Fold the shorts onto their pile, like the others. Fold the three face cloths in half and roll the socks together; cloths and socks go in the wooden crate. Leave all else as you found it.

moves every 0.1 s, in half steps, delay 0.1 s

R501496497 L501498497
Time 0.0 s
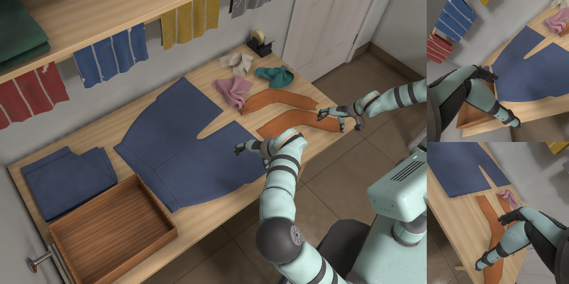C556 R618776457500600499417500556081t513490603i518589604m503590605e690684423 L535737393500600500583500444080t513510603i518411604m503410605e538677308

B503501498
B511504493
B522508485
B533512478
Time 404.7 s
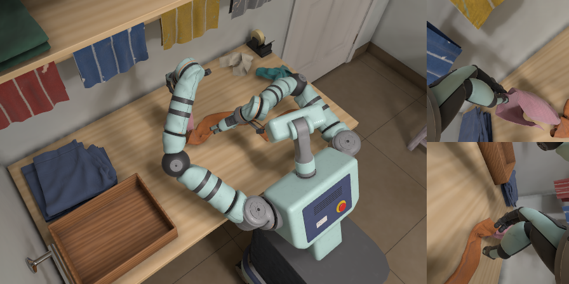C556 R513778452482588544408500461043t512511604i518568605m503567605e587761495 L470743467499600501571502430000t513470605i518459605m503461606e476745393

hold
hold
hold
hold
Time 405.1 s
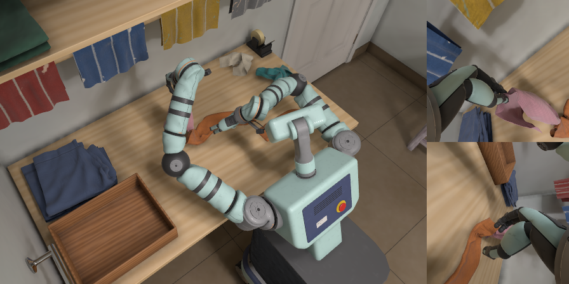C556 R513778452482588544408500461043t512511604i518568605m503567605e587761495 L470743467499600501571502430000t513470605i518459605m503461606e476745393

hold
hold
hold
hold
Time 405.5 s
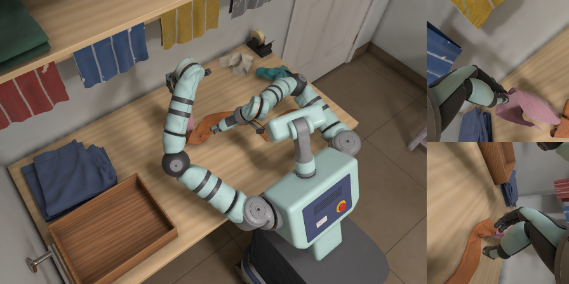C556 R513778452482588544408500461043t512511604i518568605m503567605e587761495 L470743467499600501571502430000t513470605i518459605m503461606e476745393

hold
hold
hold
hold
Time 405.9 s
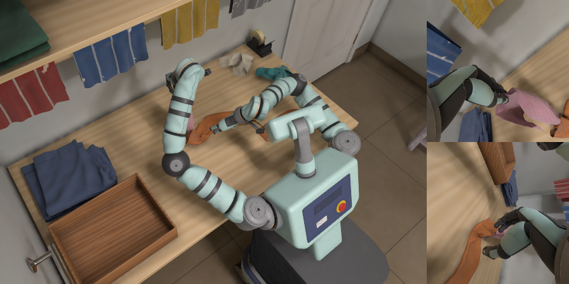C556 R513778452482588544408500461043t512511604i518568605m503567605e587761495 L470743467499600501571502430000t513470605i518459605m503461606e476745393

hold
hold
hold
hold
R492492493503496501500t500503500i500498500m500498500
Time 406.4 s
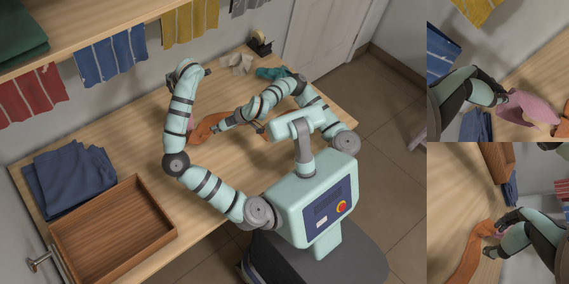C556 R513778452482588544408500461043t512511604i518568605m503567605e587761495 L470743467499600501571502430000t513470605i518459605m503461606e476745393

R482486487505492504500t500505500i500495500m500495500
R475486482507488505500t500505500
R472486481510488506500t500504500i500495500m500495500
R468486483510488506500t500501500i500498500m500499500
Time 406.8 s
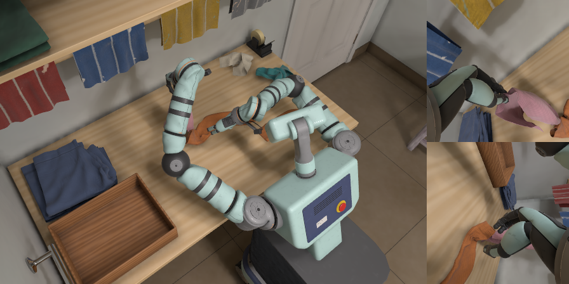C556 R509776449477586545410500456036t513515604i518564605m503563605e584762493 L470743467499600501571502430000t513470605i518459605m503461606e476745393

R467488484510486506500t501508499i500495499m500498500
R463490485511484508500t500501500i500498500m500498500e473528483
R460492485511484508500t500506499i500496499
R459494486511484508500t501516496i499489498m500494499
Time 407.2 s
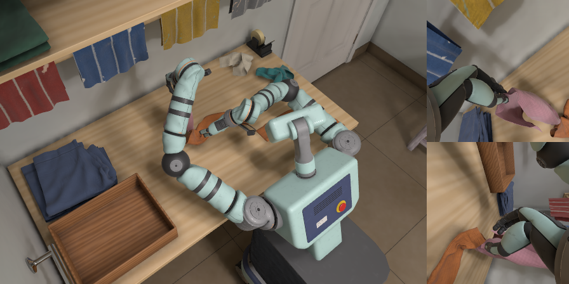C556 R501774446469581549416500446027t513520604i518559605m503561605e578764488 L470743467499600501571502430000t513470605i518459605m503461606e476745393

R456496489509484509500t500503500i500498500m500499500
R453500493509484509500t500495501i500504501m500501500
R449504497508486507500t499490502
R449506502506486508500
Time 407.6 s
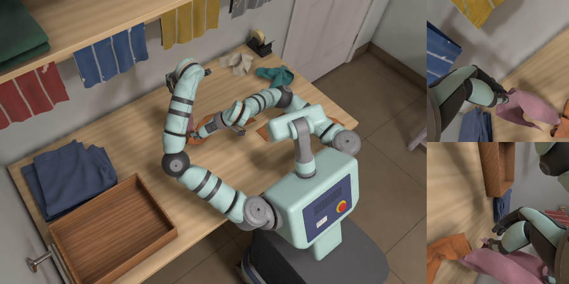C556 R489774444458576551423500436019t513525603i517556605m503558605e573768483 L470743467499600501571502430000t513470605i518459605m503461606e476745393

R455508505506486508500
R464510512505490506500 L504496500
R469512518
R474516520501498502500
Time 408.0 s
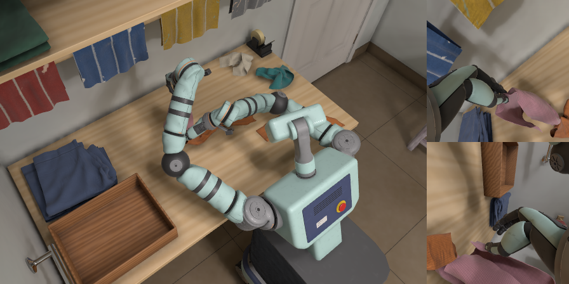C556 R478776445451571550429500429028t512519604i518560605m503559605e569772480 L470743467499600501571502430000t513470605i518459605m503461606e476745393

R477522521
R481524519
R482522518
R485520519
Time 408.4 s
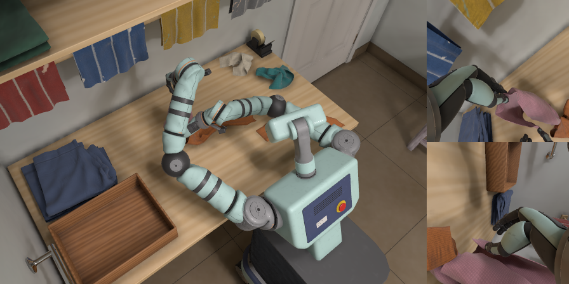C556 R472781450450571550430500429028t512519604i518560605m503560605e568776479 L470743467499600501571502430000t513470605i518459605m503461606e476745393

R489518517
R496510509
hold
hold
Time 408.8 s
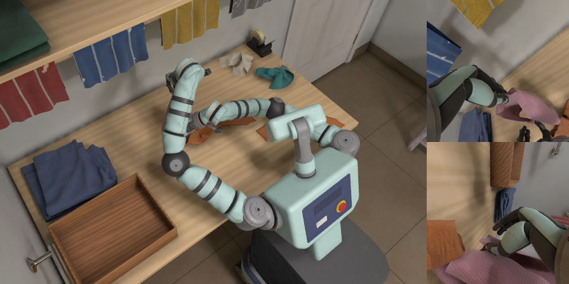C556 R469786453450571550430500429028t512519604i518560605m503560605e567779478 L470743467499600501571502430000t513470605i518459605m503461606e476745393

hold
hold
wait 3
R510490493
R517484485
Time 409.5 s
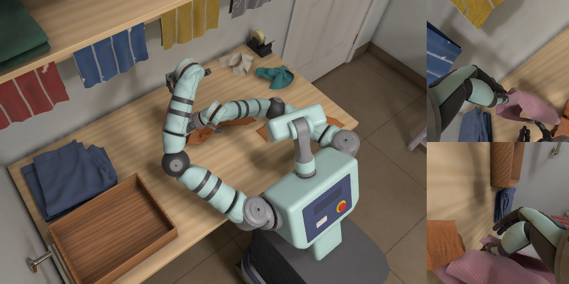C556 R469786453450571550430500429028t512519604i518560605m503560605e567779478 L470743467499600501571502430000t513470605i518459605m503461606e476745393

R519482484
R519484488
R515490494
R513496502
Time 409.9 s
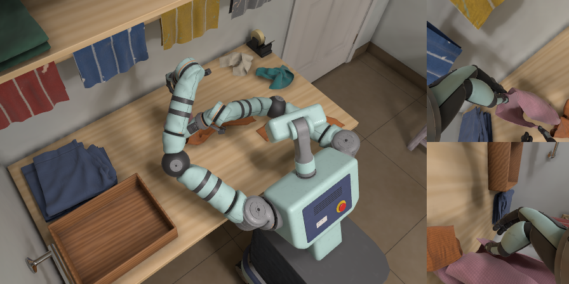C556 R473783450450571550430500429028t512519604i518560605m503560605e568777479 L470743467499600501571502430000t513470605i518459605m503461606e476745393

R512502510
R512504514
R507502510
R504498503
